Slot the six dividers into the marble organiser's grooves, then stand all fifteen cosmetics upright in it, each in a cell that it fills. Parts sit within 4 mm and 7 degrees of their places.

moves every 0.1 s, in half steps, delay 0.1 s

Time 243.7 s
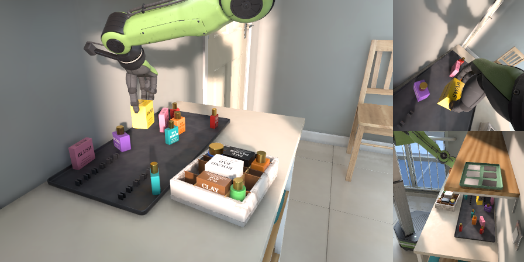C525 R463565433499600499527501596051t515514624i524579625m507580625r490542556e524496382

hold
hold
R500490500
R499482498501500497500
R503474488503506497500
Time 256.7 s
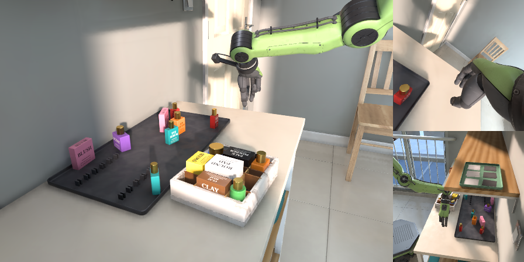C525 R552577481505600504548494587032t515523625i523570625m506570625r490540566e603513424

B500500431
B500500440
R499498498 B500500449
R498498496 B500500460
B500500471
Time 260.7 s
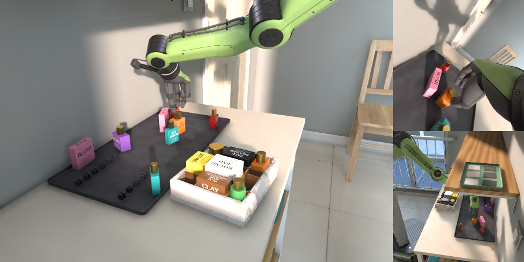C525 R486579465504600503536496593032t515523625i523570625m506570625r490540566e543512416

R502524499499498503500t500505500i500496500m500497500
R500522500498498501500t500506500m500496500
R500518500498498501500t500506500i500495500m500496500
Rt500505500i500495500m500496500
Rt500504500i500495500m500496500
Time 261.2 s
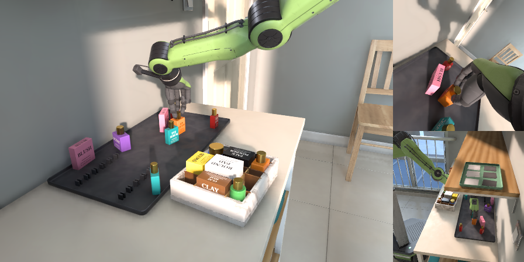C525 R486584465502600501535498594020t515530625i523565625m506566625r490540566e543513415

Rt500505500i500495500m500496500
Rt500500499i500500499m500496501
Rt500500499i500501499m500496500
Rt500505499i500497500m500500499
Rt501511498i499494500m500499499r500500498
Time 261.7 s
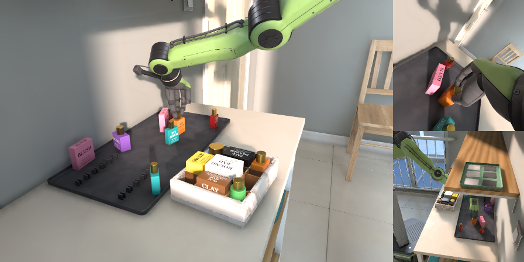C525 R486583465502600501535498594017t515530624i524563625m506562625r490540566e543513415

Rt501510498i499495499r500500497
Rt501510497i499495498m500497498r500500497
R499494498i499494498m500496498r500500497
R499486498502500499500r500500497
R497476499501500497500r500500497
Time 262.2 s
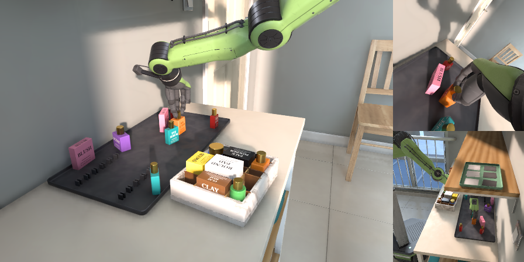C525 R486582465502600502535497594015t515533624i524563626m506562625r490540562e543513415

R499470498503500497500
R497458497503500497500r500501497
R497452497504500494500i499493498
R495446498t502511497m500496498r500501497
R497446497503500497500t502512497i499492498m500495498r500501498
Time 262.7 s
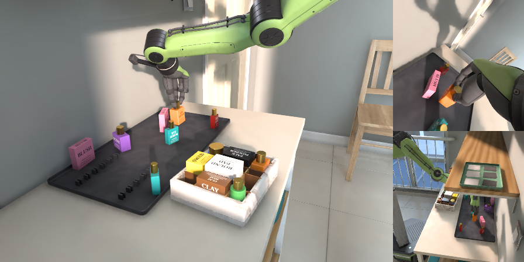C525 R485572465506600504534494594015t515532624i524562626m506562625r490541557e544511418

R497446497503500497500
R496446495502500495500r500501499
R491448484500494496500
R484454470501484497500
R479472452499474498500
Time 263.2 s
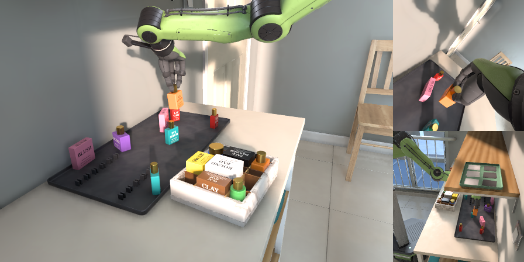C525 R483558461509599506529491595015t515533624i524562626m507562625r490543556e545510421

R477490438497466499500
R478502431497462499500
R484506429497462499500
R488506429497462499500
R492506427497462499500
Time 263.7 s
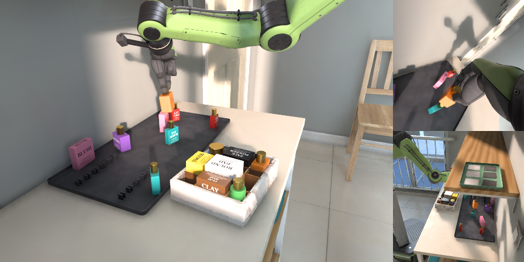C525 R478558444508599507496493600014t515533624i524562626m507562625r490543556e550516419

R495504425497462499500
R499504424497462499500
R504502424496460502500
R505498423496460502500
R510494423496462502500
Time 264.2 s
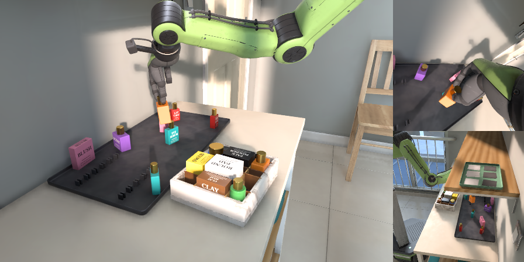C525 R479558425505600507462495592014t515533624i524562626m507562625r490543556e558522417

R513490422498462501500t503512497i498492497m499496499r500501500
R518490422498462501500
R522492422498462501500
R527494427498462501500
R531498427498462501500
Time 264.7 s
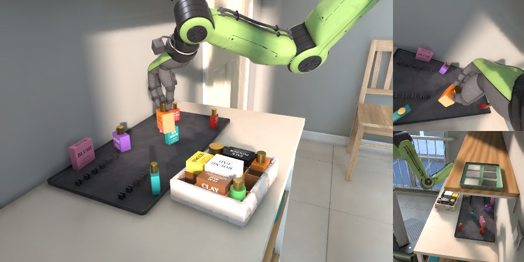C525 R484556406501600507433496574014t515532625i524562625m506562625r490544556e565528415

R536504429498462501500
R540508432498462501500
R545512434497462499500
R547514438497464499500
R542514446497468499500
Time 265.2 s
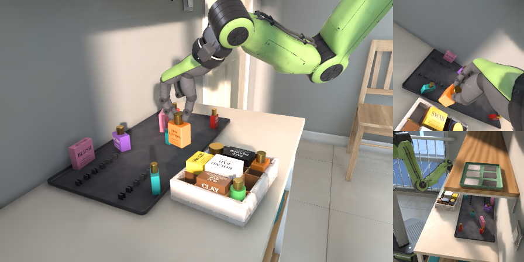C525 R494558389499600506412496547014t515532625i524562625m506562625r490544556e577533413

R534512459498474501500
R520508476498486501500
R509504490
hold
R499500498
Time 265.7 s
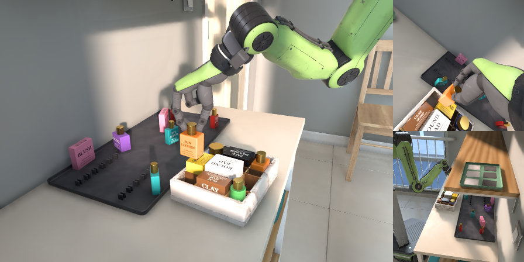C525 R499559383498600504407496536014t515532625i523562625m506562625r490544556e583535412

B501500501
B504500508
B509500518
B511500521
Rt501511497i499491497 B507500513
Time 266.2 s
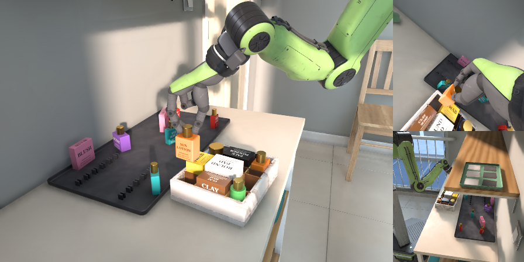C525 R495559377498600504405496532014t515532625i523562625m506562625r490544556e577535409

hold
hold
hold
hold
hold
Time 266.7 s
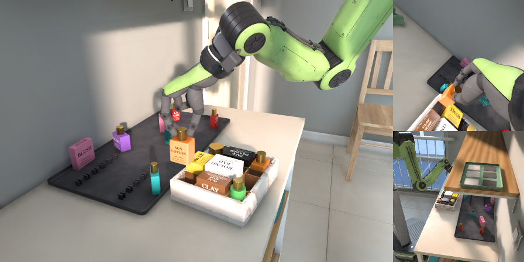C525 R494559377497600504405496532014t515532625i524562625m506562625r490544556e576535409

R510474502499512498500
R524450509499520498500
R520458506499516498500
hold
hold
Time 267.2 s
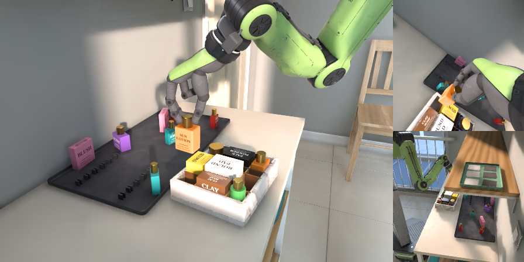C525 R497552377499600504409498541014t515532625i524562625m506562625r490544556e573534409

R498500501
R501500502
R501508502e500510500
R500526500e500526500
R499542498e502540499
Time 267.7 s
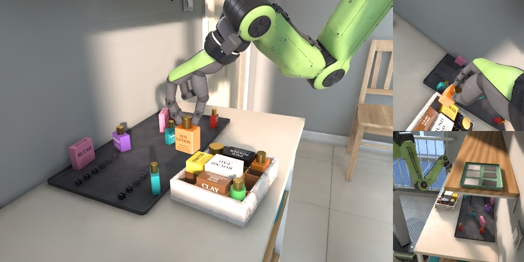C525 R497555378499600504409498541014t515532625i524562625m506562625r490544556e573536409

R499552498e504544500
R500550500e504544500
R502546499e502544499
R502542499e500544500
R499534498e496544500
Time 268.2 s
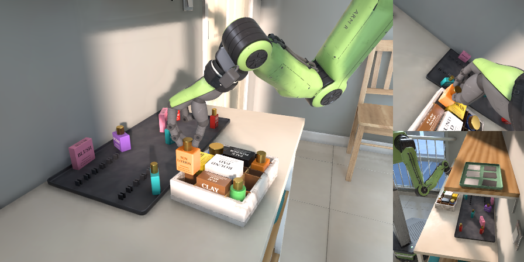C525 R497568378499600503409498541014t515532625i524562625m506562625r490544556e574548409

R499520498e493532499
hold
hold
hold
hold
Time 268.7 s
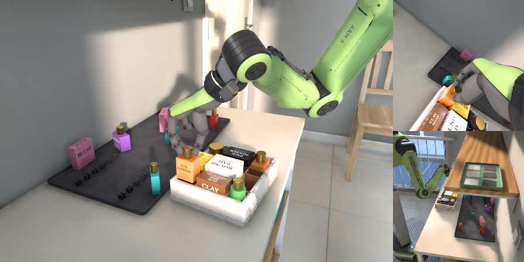C525 R497570377499600504409498541014t515532625i524562625m506562625r490544556e573552409

hold
R501502502t503511496m501498499
R503502503500502500500
R503504503
R503508501498500501500
R500510500
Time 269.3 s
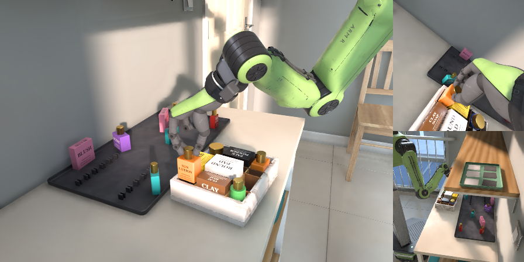C525 R497571378499600503409498542015t515532624i524562625m507562625r490544556e574551410

R500510500
R500506500
hold
R500500500
hold
R500502500
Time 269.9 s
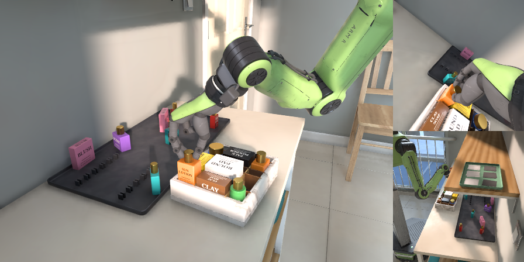C525 R497573378499600503409498542015t515532624i524562625m507562625r490544556e575551410

R500512500498500501500
R501522502497500503500
R501526502496500502500
R499526503
R498522501497500499500
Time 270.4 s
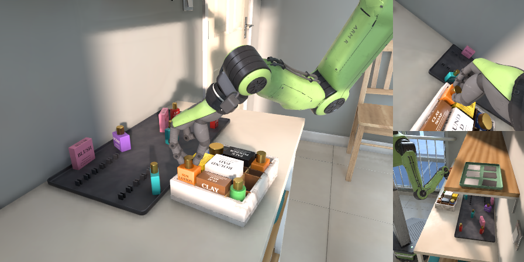C525 R497578379498600501409498542015t515532624i524562625m507562625r490544556e578551411

R500518500
R500512500
R500508500
R500504500
hold
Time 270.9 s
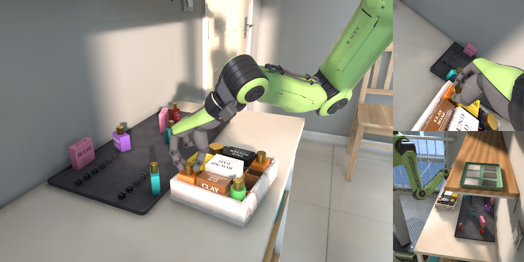C525 R497581379499600500409499541015t515532624i524562625m507562625r490544556e579551411

R500502500500500500500
hold
Rt502509498i499494498
R500500500t501503500i500498500m500499500
Rt500499500i500501500m500501500
R500498500t500498500i500502500m500503500
R500496500t500498500i500503500m500503500
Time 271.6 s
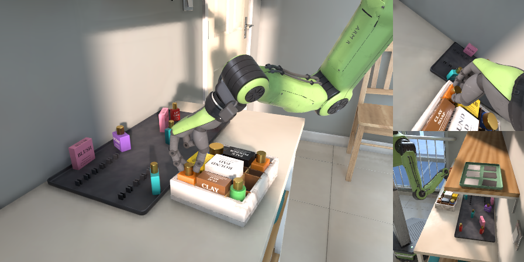C525 R497581379499600500409499541017t515530625i525563626m507562625r490544556e579551411

R500494500
R500492500
R500486500503500501500t500499500r500499503
R500478500i499501500r500497506
R499468498503500501500r500497507
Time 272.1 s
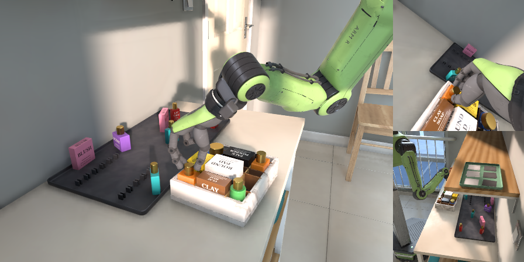C525 R497579379498600501409498541021t515529625i525565626m507565625r490543557e578551411

R498462501503502503500t500499500m500501501r500498506
R488460512505508502500r500500504
R477462521506512499500r500500503
R479476518504510500500
hold
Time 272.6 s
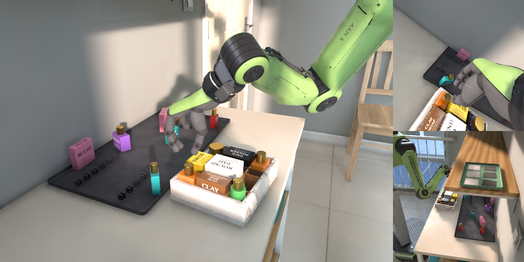C525 R494569381497600505412495547023t515528625i524566626m507566626r490540566e571549412

hold
hold
hold
hold
Rt500499500i500502500m500499499
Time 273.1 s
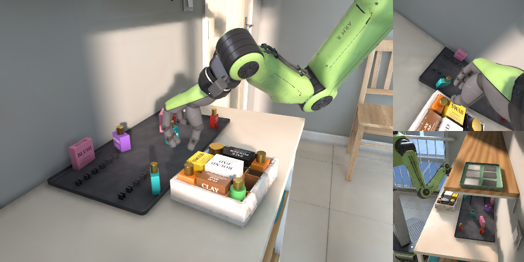C525 R494569382497600505412495547023t515528625i524566626m507566626r490540566e571549412

Rt500490501i499512502m499492494
Rt500477502i497526502m498479476
Rt500467499i495531499m499478459
Rt500470497i494526496m500489464
Ri494514496m501499475
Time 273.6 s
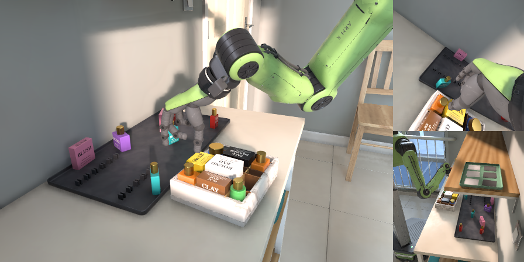C525 R494569382497600505412495547053t515501626i520596627m505543592r490540566e571549412

Rm501501489
hold
Ri500501500m500500498
Rm500500499
R490500511502506499500t500509502i500490502
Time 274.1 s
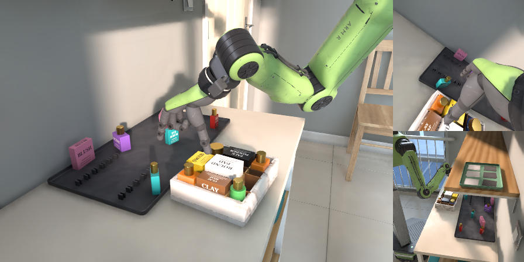C525 R494569382497600505412495547072t515488623i515606624m506544575r490540566e571549412

R466504537504518498500
R447506558505528498500t500508501
R440508568505532498500t500501500i500499500
R442506572505532498500t500505501i500495501m500500499r500500499
R447506574504532500500t500499500i500499500m501500500r500500501
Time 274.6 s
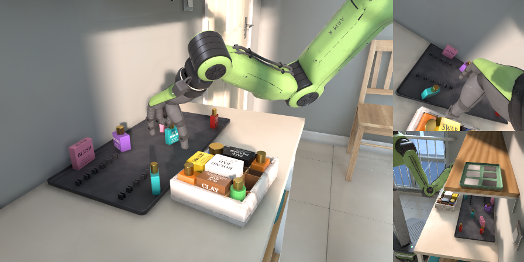C525 R482571396501600509425495566057t515497625i515595626m506544574r490540566e561546413

R451506577504534500500t500505501i500496501m500500499r500500499
R452506578503534501500t500508501i500493501m500500497r500500497
R455504581502532499500t500510501i500491501r500500497
R460504581502532499500i500493500m500500497r500500497
R462502582503532501500t500504500m500500497r500500497
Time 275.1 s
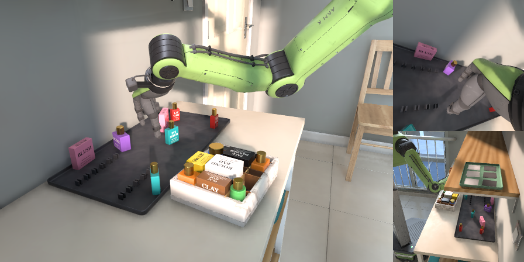C525 R469573416505599510448494585042t515507626i515585627m506544571r490540563e550539413

R466500585501532502500t500491498i500511498m500500503r500500503
R471500587501532502500
R474498588499532503500i500509499m500500504
R480500588497532503500
R487504589498532505500
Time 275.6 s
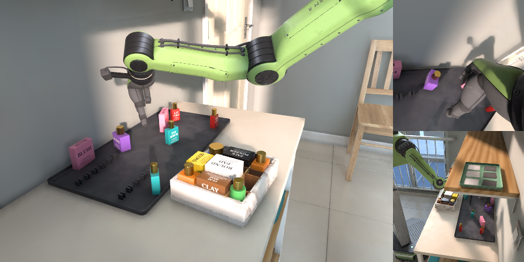C525 R461573438507600507475495597056t515499624i515595625m506544574r490540566e539531413

R493508588498530505500
R501514585496530506500
R505516575496526506500
R511516559498522505500
R511512539499514503500
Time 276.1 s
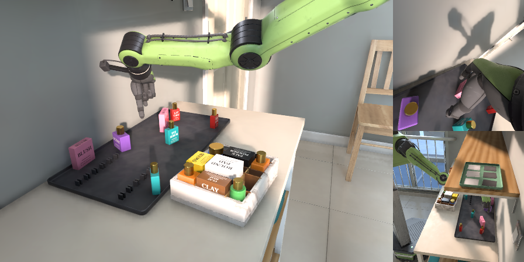C525 R461577459503600502500498600056t515498624i515595626m506544574r490540566e532523414

R506506519
R502500505501502502500
hold
hold
B500500496
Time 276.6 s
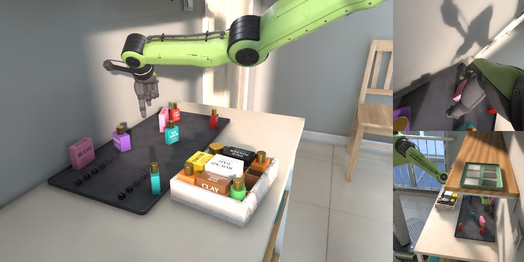C525 R462577461502600502503498600056t515498624i515595626m506544574r490540566e532522414

B500500484
B500500469
B500500463
R502500504 B500500472
R500500500
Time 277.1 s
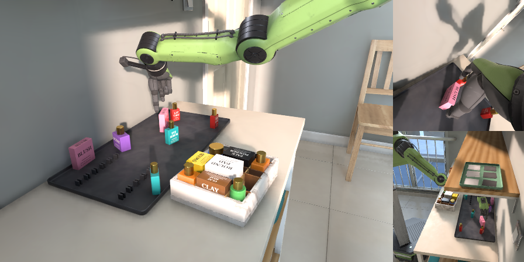C525 R474578475502600502512498599056t515498624i515595626m506544574r490540566e539522422

R498498495
hold
hold
hold
hold
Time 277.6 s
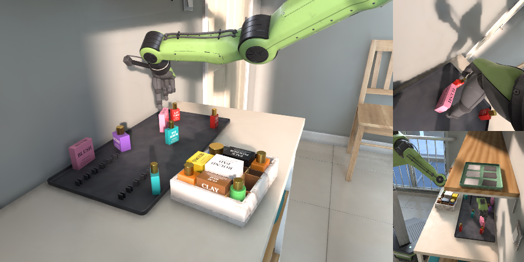C525 R474577475502600502512498599056t515498624i515595626m506544574r490540566e539522422

hold
R499522498499498503500
R499542498497498503500
R499544498497498503500
R499526498t500505500i500496500
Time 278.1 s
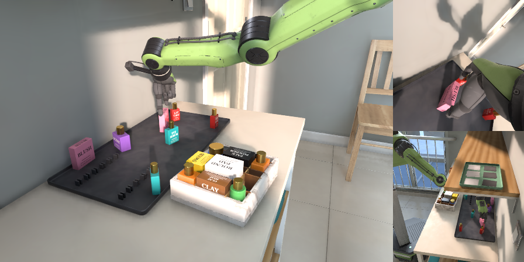C525 R474584475501600501511499599056t515498624i515595626m506544574r490540566e539523420

R499516498499500503500t500506500
R500510500t500506500i500496500
R500506500t500506500i500496500
Rt500505500i500496500
Rt500505500i500496500
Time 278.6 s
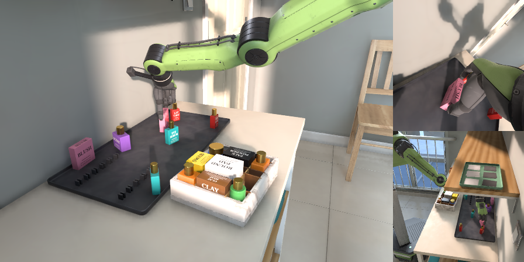C525 R473586475499600500511500599044t515507624i515589626m506544574r490540566e538523420

Rt500505500i500496500
Rt500503500i500497500
Rt500507500i500493500m500500498r500500498
Rt501511500i501489500m500500497r500500497
Ri501489500m500500497
R500498500t501512500i501488500m500500497r500500497
R500492500m500500497r500500497
R499484498502500499500t500512499i500488500m500500497
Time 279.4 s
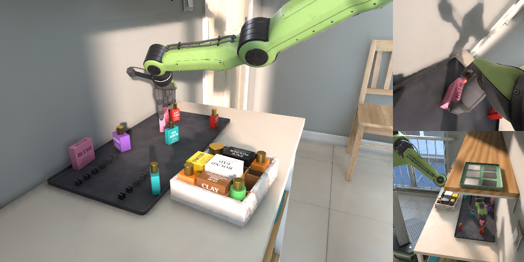C525 R474586475499600500511500599041t515510625i515587625m506544570r490540562e539523420

R499476498501500497500m500500497r500500497
R499470498501500497500
R497460499501500497500m500500497r500501497
R499452498503500497500
R498446496503500497500m500500497
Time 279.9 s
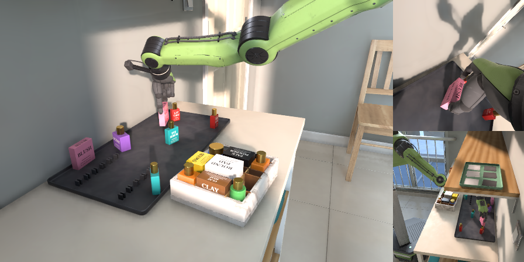C525 R473579474502600501511498599040t515510624i515587626m506544566r490541558e539522422

R499446498500500496500m500501498r500501499
R497446499
R496446495501500497500
R493450479501494497500r500501499
R487456462503486497500
